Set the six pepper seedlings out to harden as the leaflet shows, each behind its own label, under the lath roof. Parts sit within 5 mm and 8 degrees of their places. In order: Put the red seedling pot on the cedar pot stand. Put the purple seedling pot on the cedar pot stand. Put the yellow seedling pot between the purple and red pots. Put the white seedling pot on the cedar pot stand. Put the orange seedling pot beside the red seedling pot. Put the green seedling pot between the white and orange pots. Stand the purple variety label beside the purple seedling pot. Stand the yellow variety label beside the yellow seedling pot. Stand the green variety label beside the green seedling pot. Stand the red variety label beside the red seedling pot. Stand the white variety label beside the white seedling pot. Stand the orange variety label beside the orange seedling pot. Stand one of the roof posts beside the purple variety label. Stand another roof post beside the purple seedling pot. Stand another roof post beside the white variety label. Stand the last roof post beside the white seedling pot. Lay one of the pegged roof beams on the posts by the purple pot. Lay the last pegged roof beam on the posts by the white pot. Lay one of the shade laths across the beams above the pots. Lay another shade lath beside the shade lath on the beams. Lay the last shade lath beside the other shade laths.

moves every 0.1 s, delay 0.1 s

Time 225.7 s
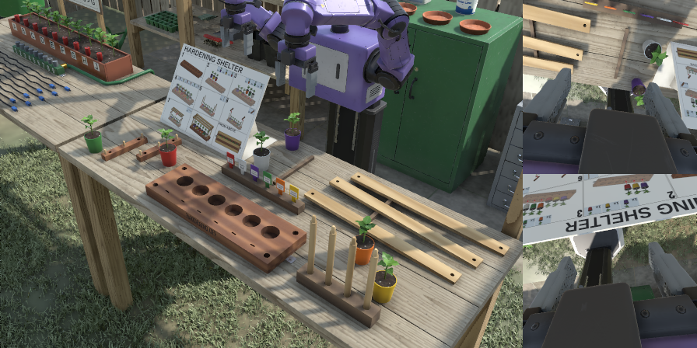C535 R476674680500600500426500567094e461643759 L521663583500600500426500567094e589629627

hold
R500498500 L500498500
R500493500e500493500 L500493500e500493500
R500485500e500485500 L500485500e500485500
R500476500e500477500 L500477500e500477500
R500469501e502472500 L500469501e498474501
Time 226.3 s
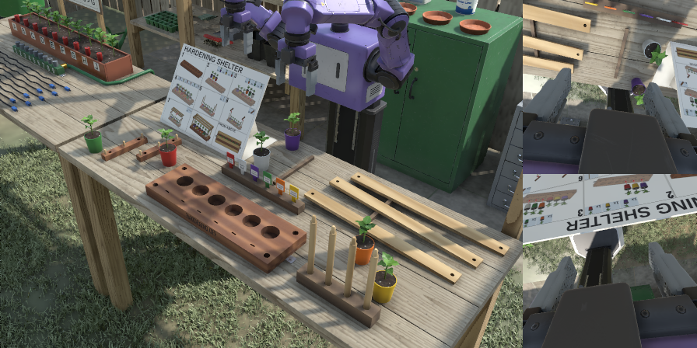C535 R476672680500600500426500567094e461641759 L521661583500600500426500567094e589627628

R500468501e502471500 L500468501e498473501
R500468500e502470500 L500468500e498473501
R501471500e501471500 L500471500e499473500
R501472500e500472500 L500472499e500473500
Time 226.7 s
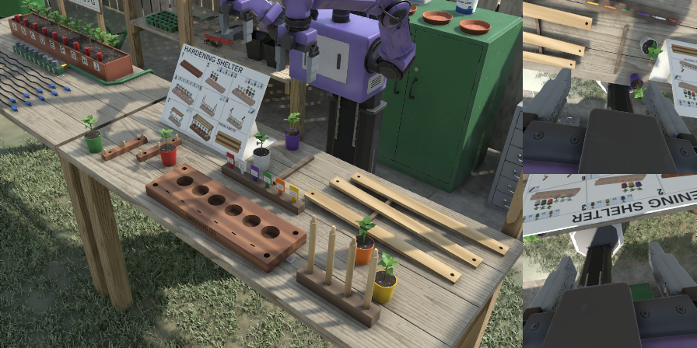C535 R476662680500600500426500567094e462632759 L521651583500600500426500567094e588619628

R501474500e500473500 L500474500e501473500
R500474500e499474500 L501474500e501473500
R500474500e500474500 L500474500e500473500
R500474500e500474500 L500473500e500473500
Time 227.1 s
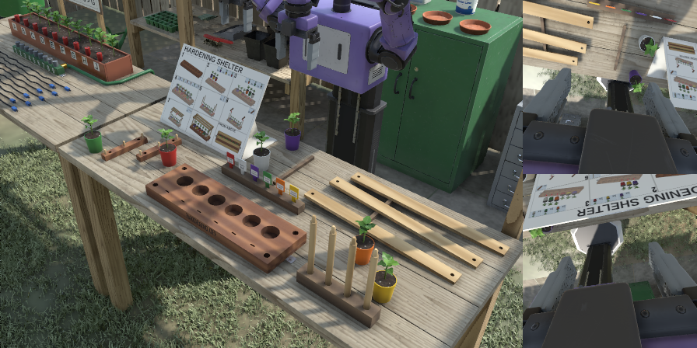C535 R476653680500600500426500567094e462622759 L521642583500600500426500567094e588610628

R500474500e500473500 L500474500e500473500
R500475500e499474500 L500474500e501473500
R500478500e498475500 L500478500e503472499
R500484500e497481500 L500483500e503477499
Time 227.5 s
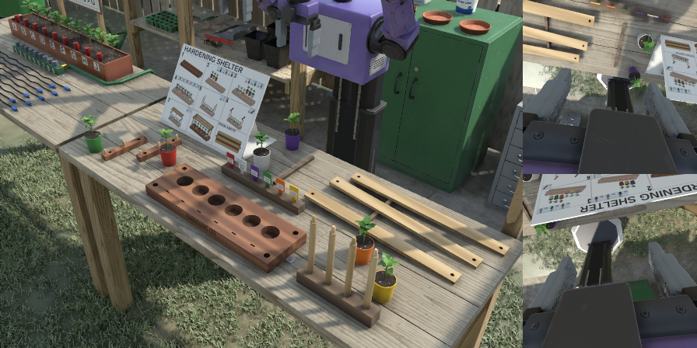C535 R476644680500600500426500567094e462614759 L521633583500600500426500567094e588601628

hold
hold
R500499500
hold
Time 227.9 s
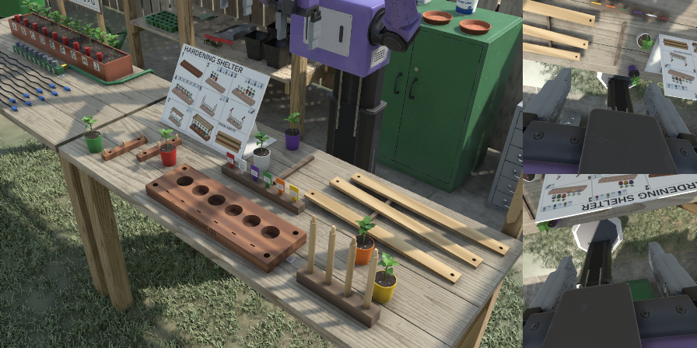C535 R476640680500600500426500567094e461609759 L521629583500600500426500567094e589595627

hold
hold
R507507495500501500484
R514517489500503500500
R525532479500506500500
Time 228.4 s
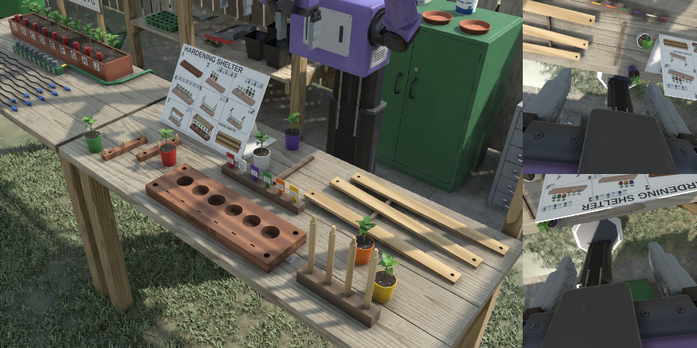C535 R476640680500600500426500567093e461609759 L521629583500600500426500567094e589595627

R534543472500509500500e497499472
R541551466500511500500e498498463
R545555464500512500500e500498456
R545556464500513500500e504498452
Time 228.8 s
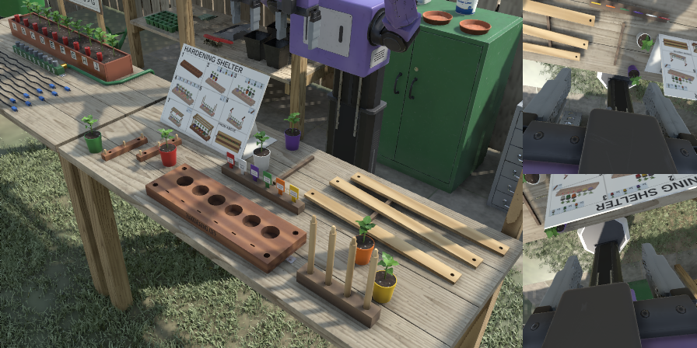C535 R486653672499600500432499573078e460608751 L520629583500600500426500567094e589595627

R545556464499514500500e508499448
R545557464499515499500e512500445
R545557464499515499500e515502443
R545558464499515499500e518506441
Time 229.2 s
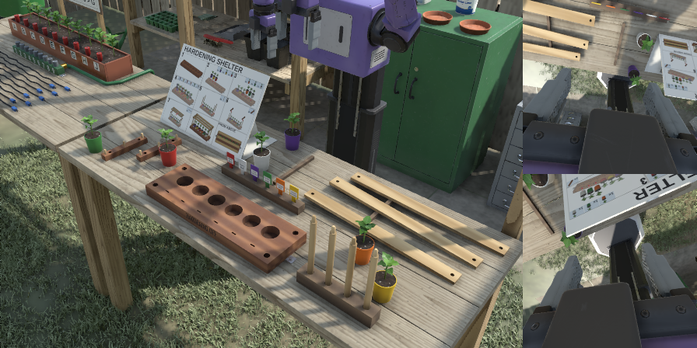C535 R501671660499600501444499582078e463607734 L521629583500600500426500567094e589595627

R543559465499514500500e521510441
R540561468499513500500e523514443
R535560472499512500500e523517448
R528556478499510499500e519518457
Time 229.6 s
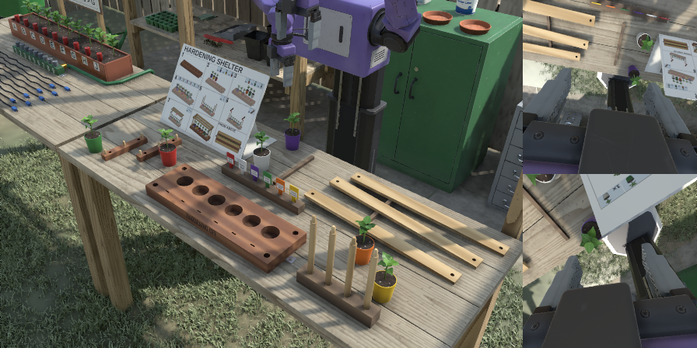C535 R515691649499600501457499590078e470610714 L521629583500600500426500567094e589595627

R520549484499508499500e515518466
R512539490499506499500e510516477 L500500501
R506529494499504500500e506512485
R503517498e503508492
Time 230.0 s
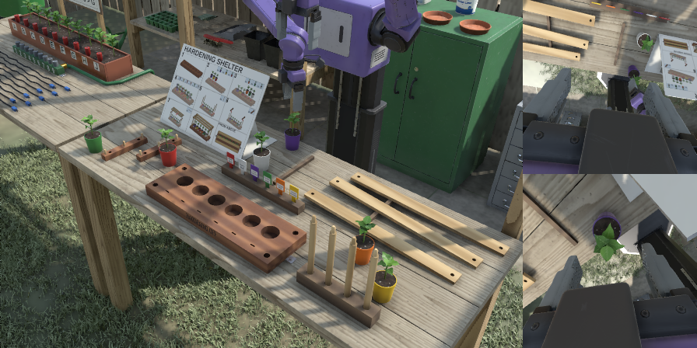C535 R523708643500600501467499594078e476616702 L521629583500600500426500567094e589595627

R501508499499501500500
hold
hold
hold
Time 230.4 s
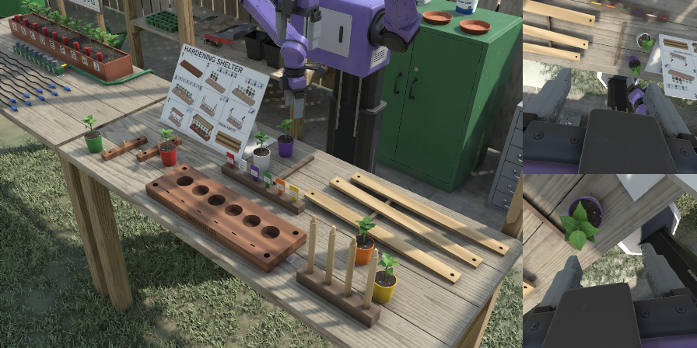C535 R523712642500600500469500595078e476618700 L521629583500600500426500567094e589595627

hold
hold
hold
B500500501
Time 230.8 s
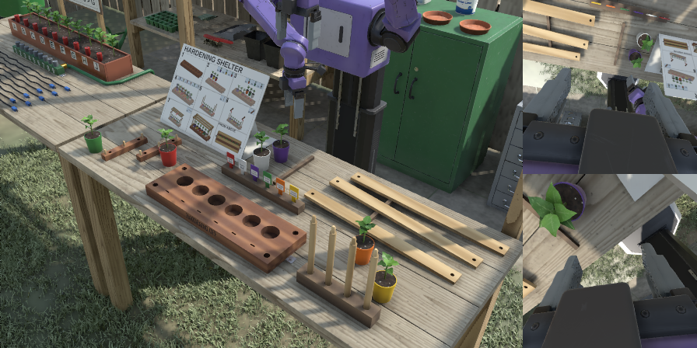C535 R523712642500600500469500595078e476618700 L521629583500600500426500567094e589595627

B502500508
B505500520
L501500499 B510500537
R501500498 B514501552
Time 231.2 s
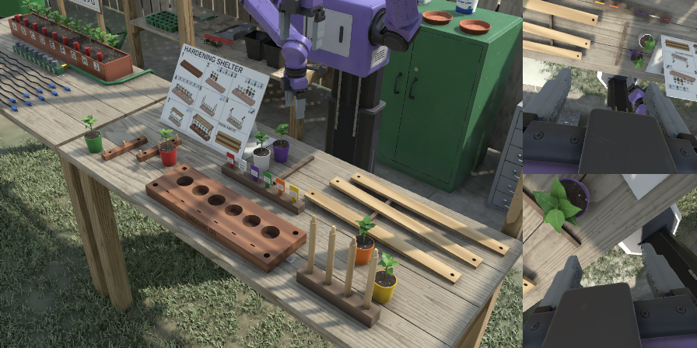C535 R525712640500600500466500594078e476618697 L524629581500600500424500564094e590595627

B517501564
L502501497 B519501572
L502500499 B520501577
B521502581
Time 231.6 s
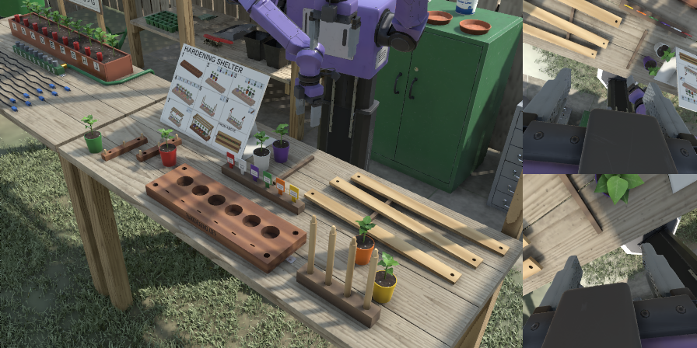C535 R536712627500600500450500586078e477618677 L546629568500600500413500550094e601595626

R501500501 L501499501 B520502580
B519501574
R501500500 B517501564
B515501554
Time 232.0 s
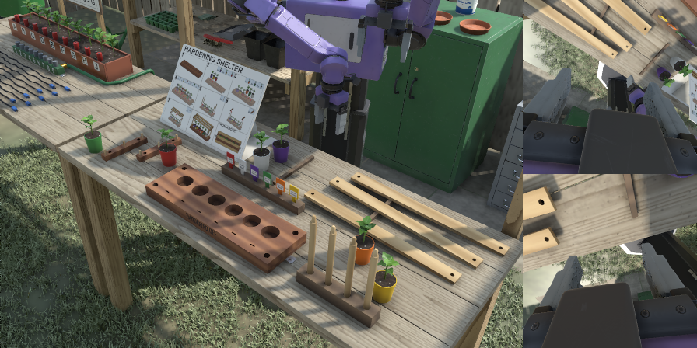C535 R552712614500600500432500574078e485618650 L574629559500600500405500530094e617595628

B511501543
L498499502 B507500527
R498499501 L498499502
L497499502
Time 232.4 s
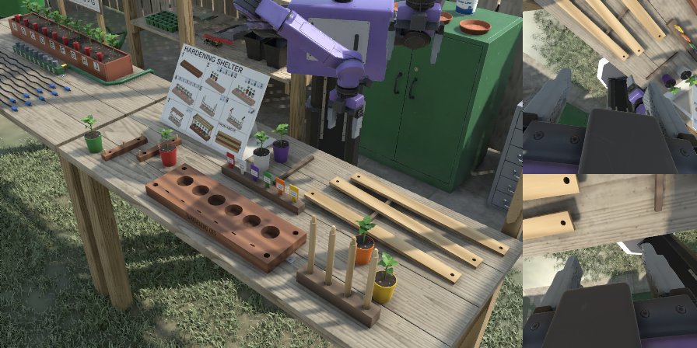C535 R561712609500600500425500566078e491618636 L589629557500600500402500520094e625595630

hold
hold
hold
hold
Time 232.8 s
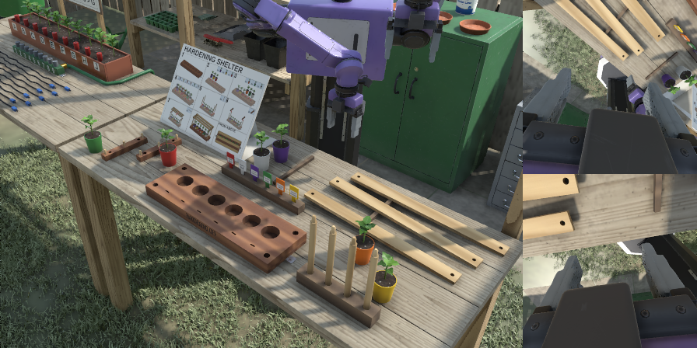C535 R560712610500600500425500566078e491618635 L588629558500600500402500520094e625595630

hold
R500500501
hold
hold
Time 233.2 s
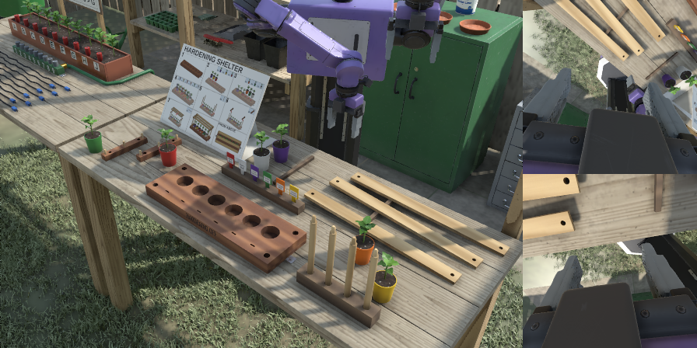C535 R561712610500600500425500566078e491618635 L588629557500600500402500520094e625595630

hold
hold
Le504502497
Le510506492
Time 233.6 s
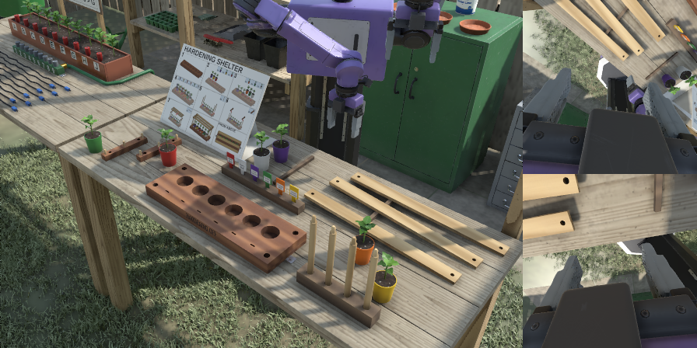C535 R561712610500600500425500566078e491618635 L588629557500600500402500520094e625595630

Le516511488
Le518514485
Le517516484
Le515516484
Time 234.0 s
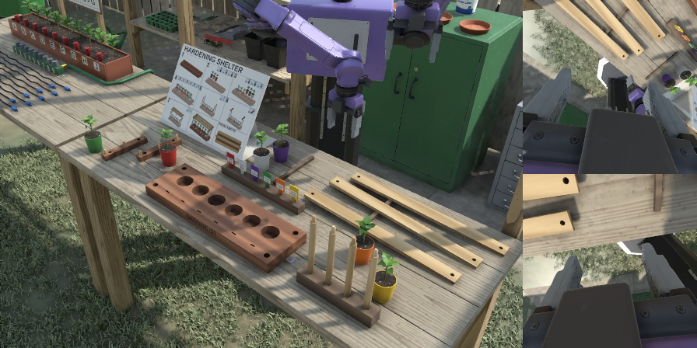C535 R561712610500600500425500566078e491618635 L588629557500600500402500520094e629598627

R498498500 L499501501500500500484e514516485
R491491501 L492508507e514512490
R480483502 L483518515
R458481504e461489518 L471532527
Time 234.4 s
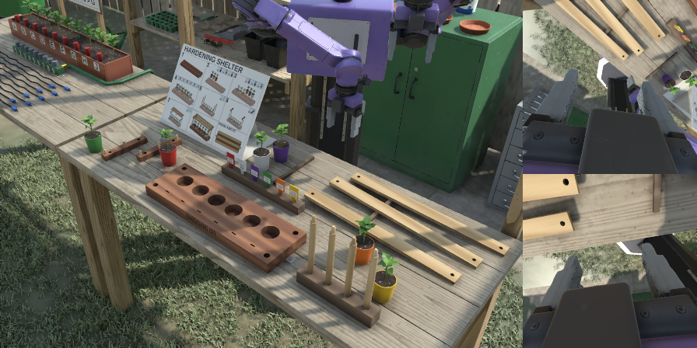C535 R559711610500600500425500566078e490617636 L587630558500600500402500520078e634603622

R438484505e444491526 L462542537
R422491506e433497533 L455549543
R415496507e431503538 L451552545
R413499507e432508544 L451553545
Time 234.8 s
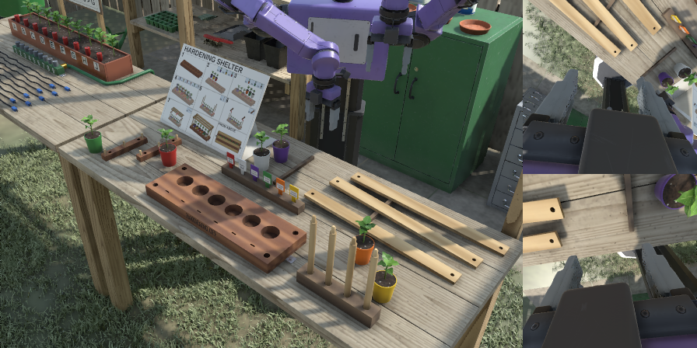C535 R540706611501600500425501566078e475614643 L575644569500600500402500520078e638604623

R414501507e434513549 L452554546
R414501507e439518553 L452554546
R414501508e445522557 L452554546
R413501508e451526560 L452554546
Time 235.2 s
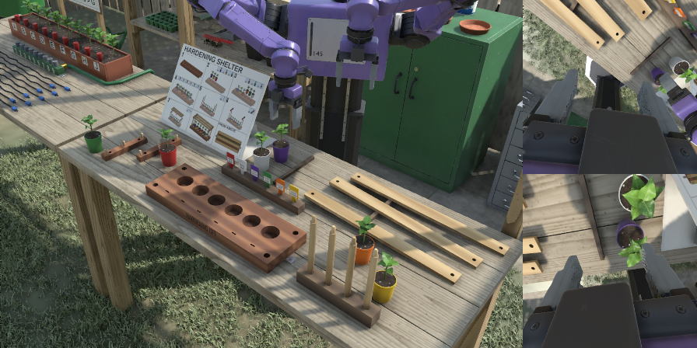C535 R512706613501600500425501566078e452618658 L559662584501600500402501520078e635604621

R413501507e457531561 L452554546
R413501507e464536559 L452554546
R413501507e470539558 L452554545
R413501507e477541554 L452554545
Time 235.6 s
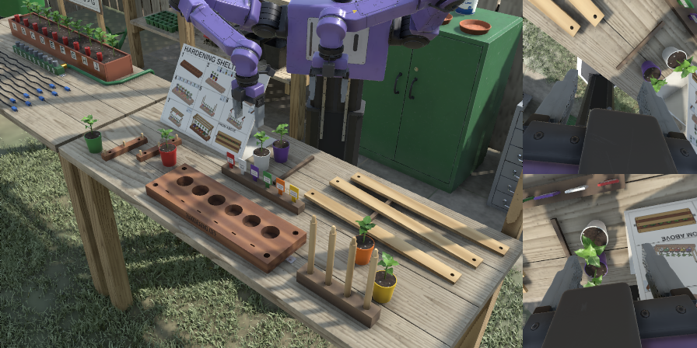C535 R484706615501600500425501566078e437628678 L543679599501600500402501520078e624606619

R413501506e484540547 L452554545
R413501507e489541542 L453554545
R413502507 L454552543e445521502
R414502507 L458547538e450524502
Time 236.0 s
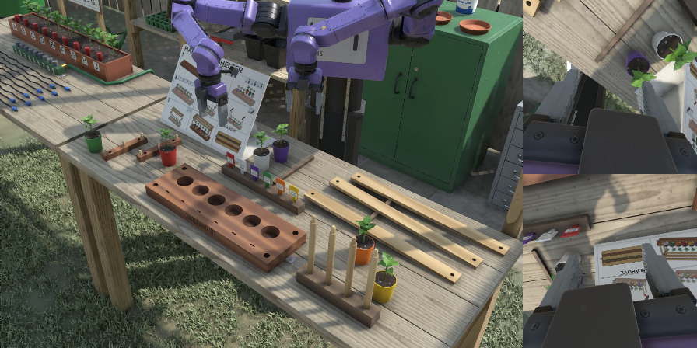C535 R456706616501600500425501566078e430641695 L528697614501600500402501520078e607609617

R416503506 L464540533e457524503
R425507506 L472530525e467519504
R437511505500500501500 L480522518
R455516504 L489513510
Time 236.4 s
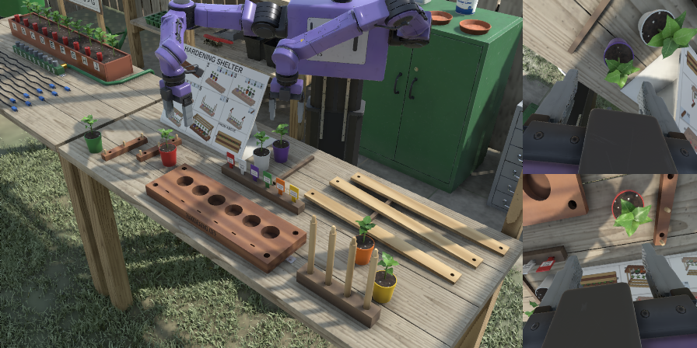C535 R429707618501600500425501566078e429650702 L516710624501600500402501520078e592617618

R471517503 L495506505
R485513501
hold
hold
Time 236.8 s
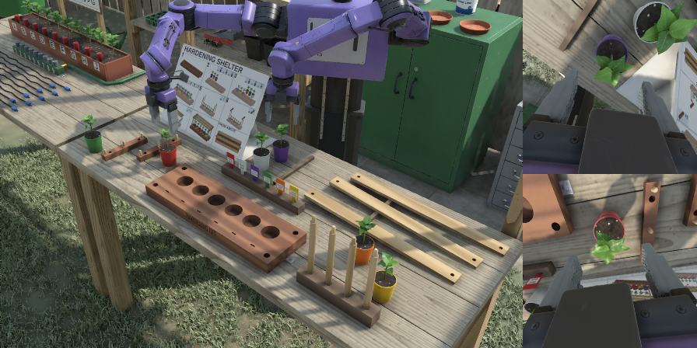C535 R420712619501600500425501566078e429651702 L514712626500600500402500520078e588619619

hold
R501509500
R501520499
R501534498
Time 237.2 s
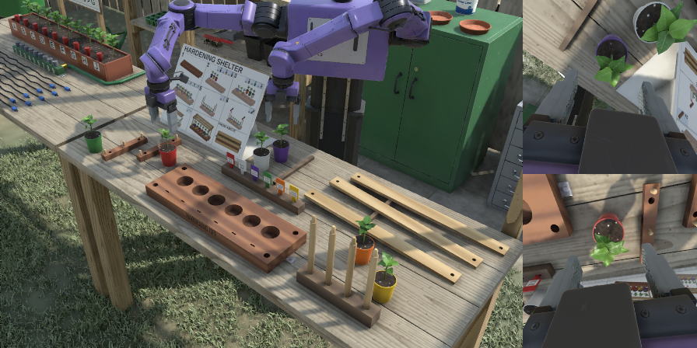C535 R420713619500600500425500566078e429651702 L514712626500600500402500520078e588619619

R500542498
R500544499
R500540500
R500531500
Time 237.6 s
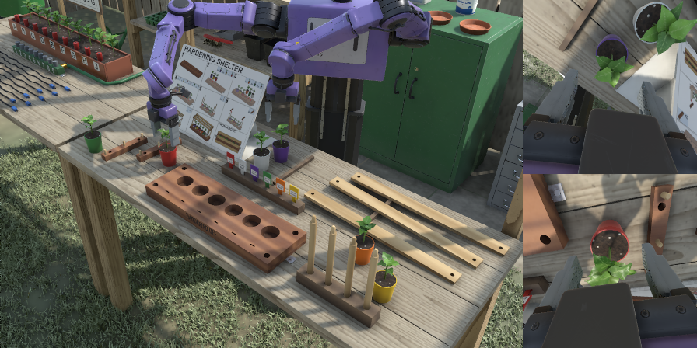C535 R420727618500600500425500566078e429650699 L514712626500600500402500520078e588619619

R500522500
R501513500
R500507500
hold
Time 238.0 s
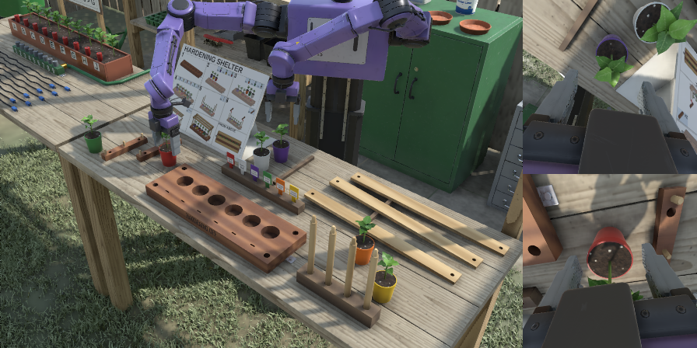C535 R420734618500600500425500566078e429649696 L514712626500600500402500520078e588619619

R500501500
hold
R501500500500500501476
hold
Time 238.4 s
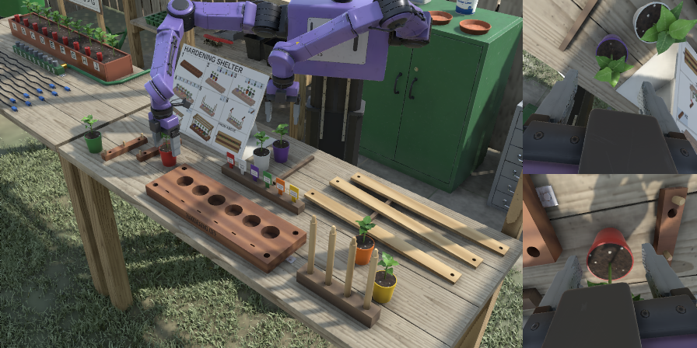C535 R420735618500600500425500566077e429649696 L514712626500600500402500520078e588619619

hold
R500499500500500500500
hold
R500499500500500500495
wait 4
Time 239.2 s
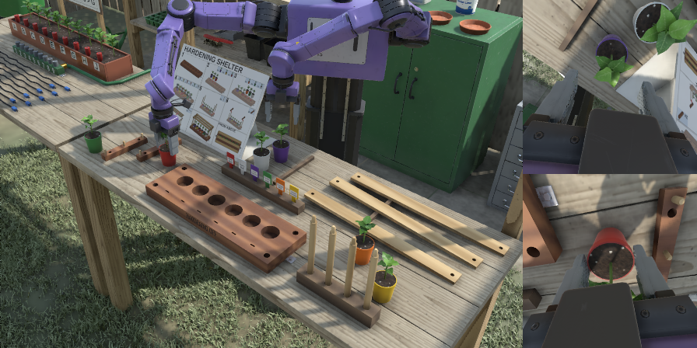C535 R420735618499600500425500566058e429649696 L514712626500600500402500520078e588619619

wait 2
R501488500
R503476497
R512462485
R522457470
R534462452 L501500500
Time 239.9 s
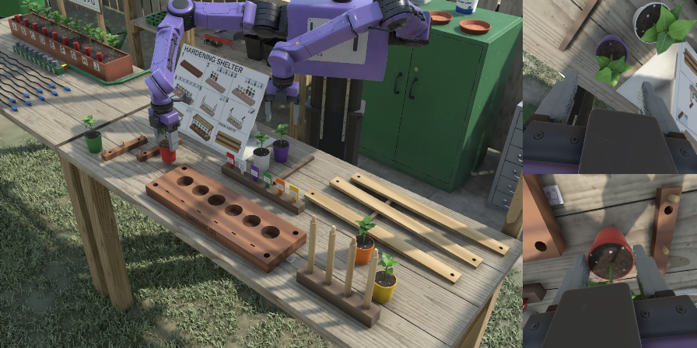C535 R420729617499600500425500566058e429648697 L514712626500600500402500520078e588619619

R543472440e515462438
R549483432e522469429
R551491430e528479427
R552496429e534488427
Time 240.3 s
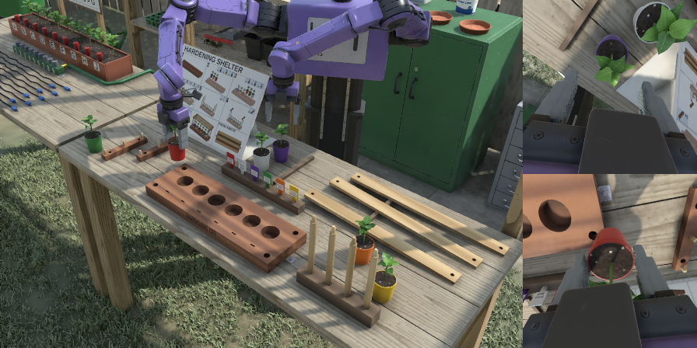C535 R433718600499600501425499566058e433636680 L514712626500600500402500520078e588618619

R551498429e539496430
R551499430e543504433
R549500432e546511438
R544505439
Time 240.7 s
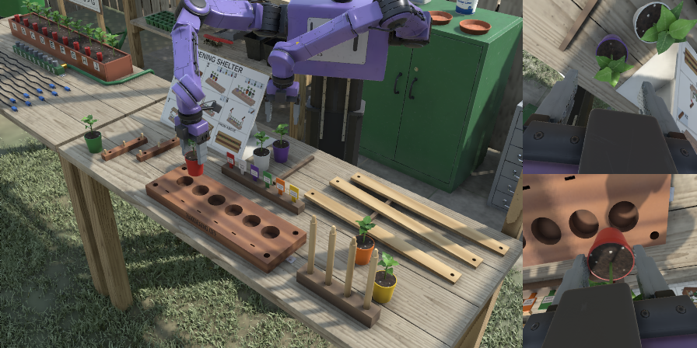C535 R449717577499600501425499566058e446634656 L514712626500600500402500520078e588619619

R536511450
R524517466
R513519481
R504515492
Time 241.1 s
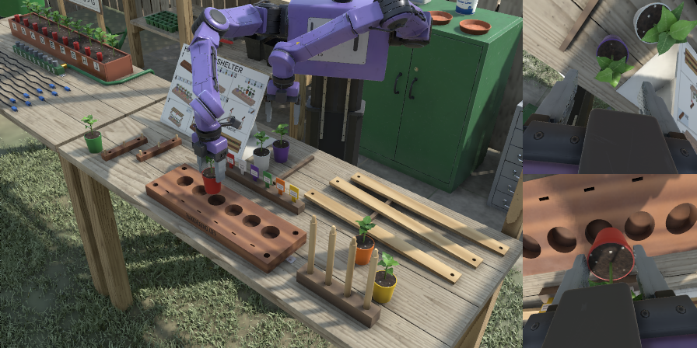C535 R463720560500600501425499566058e460640639 L514712626500600500402500520078e588619619

R500508498
hold
hold
hold
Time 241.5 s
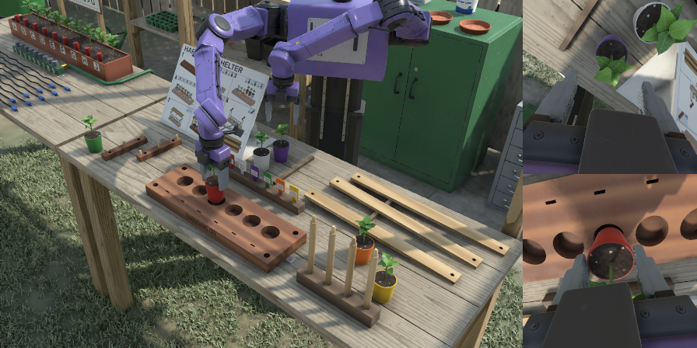C535 R464724557500600500425500566058e462643637 L514712626500600500402500520078e588619619

R501505499
R502512499
R502518499
R501519500
R500516500
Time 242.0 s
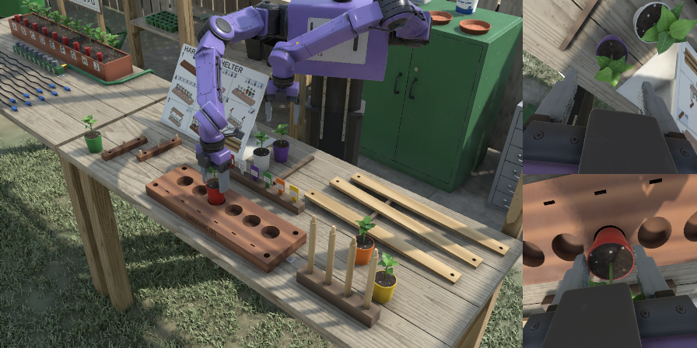C535 R465727557500600500425500566058e463644637 L514712626500600500402500520078e588619619

R500512500
R500507500
hold
hold
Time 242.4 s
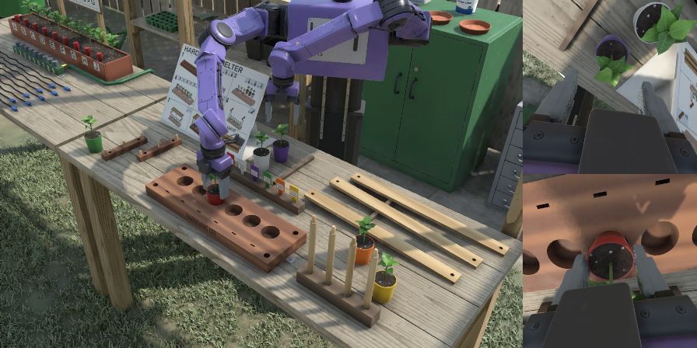C535 R465732557500600500425500566058e464647636 L514712626500600500402500520078e588619619

hold
R500500501500500500520 L499509497
L498519494
L498533493e491519494
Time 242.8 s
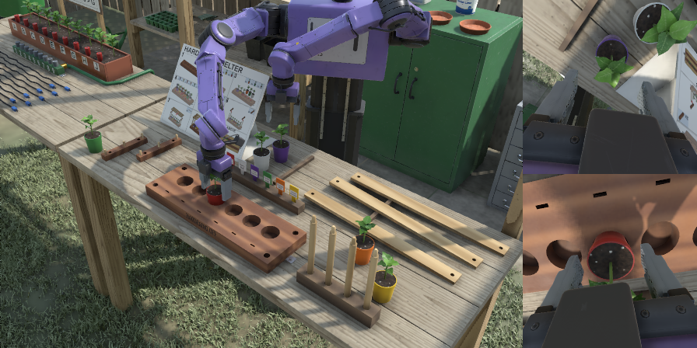C535 R465732557500600500425500566078e464647636 L514713626500600500402500520078e588619619

R500499500 L498542494e489524494
R500492499 L499544497500500501500e488526494
R500482500 L500541498e491527493
R500468500 L500531500e495523493
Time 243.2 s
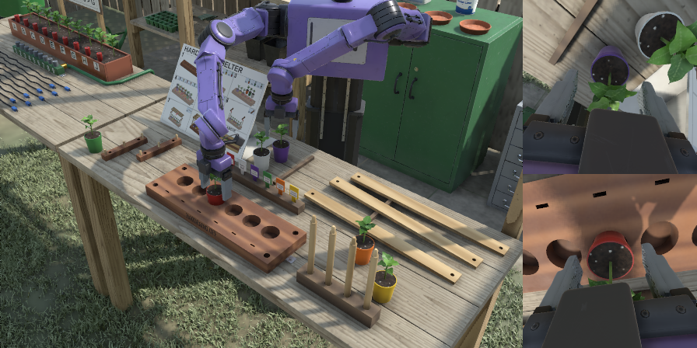C535 R464731557500600500425500566078e464647636 L513727624500600500402500520078e584626617

R501458501 L500523501e498520493
R501453500 L500513500
R501455500e497481507 L500508500
R500463500
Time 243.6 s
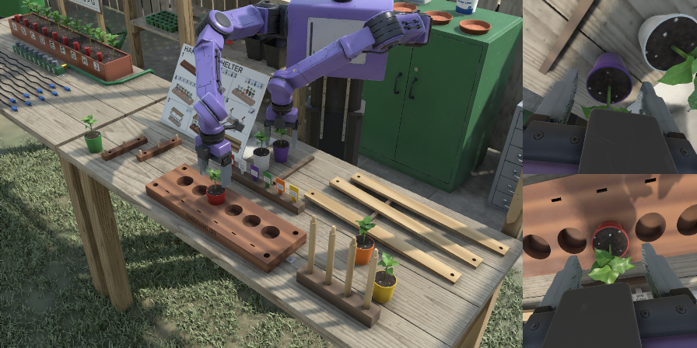C535 R465718557500600500425500566078e462640638 L513734624499600500402499520078e583633615

R500472500
R500484500
hold
hold
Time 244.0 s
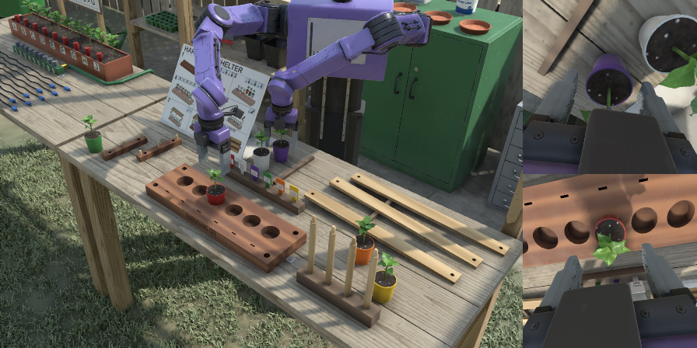C535 R465709557500600500425500566078e462636639 L513735624499600500402499520078e583634615

L501500500500500500476
hold
hold
hold
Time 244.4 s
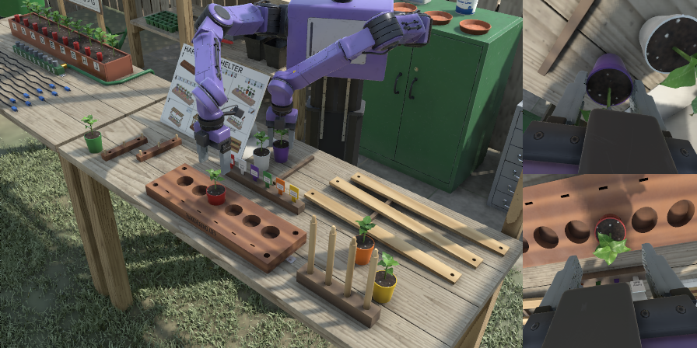C535 R465709557500600500425500566078e462636639 L513735624499600500402499520056e583633615

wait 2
L500490500
L500480500
L500467500
L500459500e512479501
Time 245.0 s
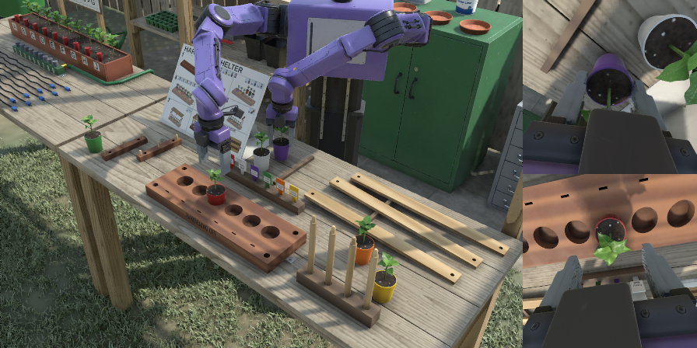C535 R465709557500600500425500566078e462636639 L513731624499600500402499520056e583632615

L500446501e515475502
L500438500e518471504
L501437500e517471506
L501443500e514475507
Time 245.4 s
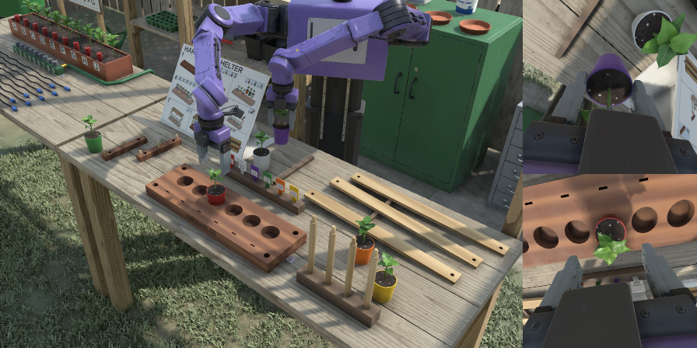C535 R465709557500600500425500566078e462636639 L513714624499600500402499520056e588624616

L501456501e510481506
L500468500e506487505
L500482500e503493502
hold
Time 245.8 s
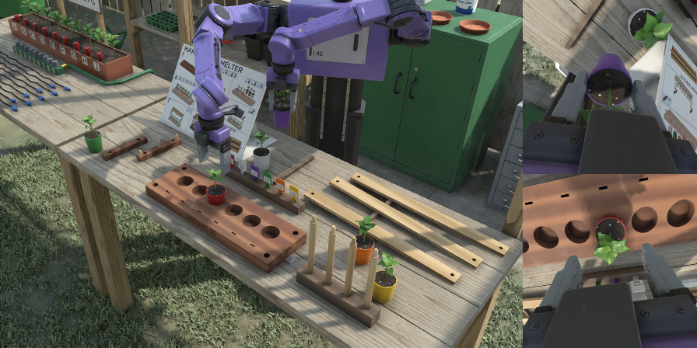C535 R465709557500600500425500566078e462636639 L513700624499600500402499520056e592616618

hold
hold
hold
B501500505
B504500518
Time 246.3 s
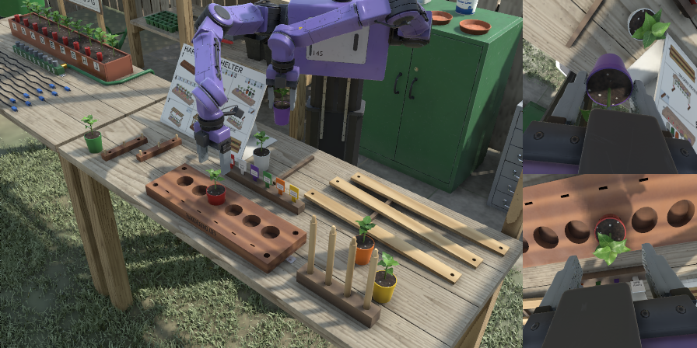C535 R465709557500600500425500566078e462636639 L513698624499600500402499520056e593616618

B508500538
R502500498 L502500498 B511501555
R504501497 B513501566
B513501566
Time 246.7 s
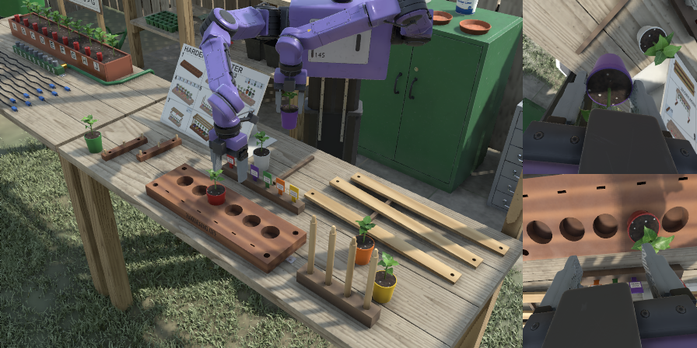C535 R480709544500600500418500558078e467636628 L521699616500600500400500510056e599616618

L502499500 B512501558
B509500542
B505500522
R497499502 L497499502 B508500506
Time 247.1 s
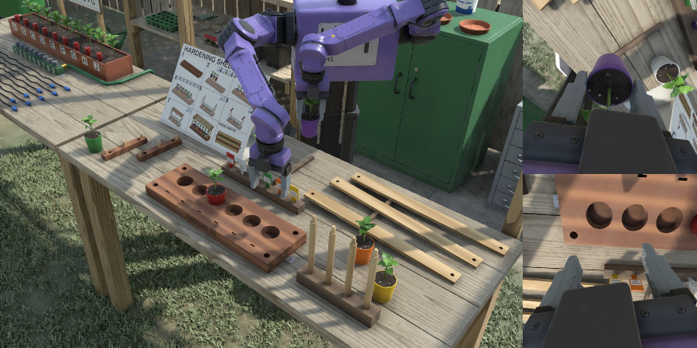C535 R504709529499600500411499545078e480636609 L535698605499600500400499495056e612616620

R496499502 B519500498
B536500498
B549500500
B558500502
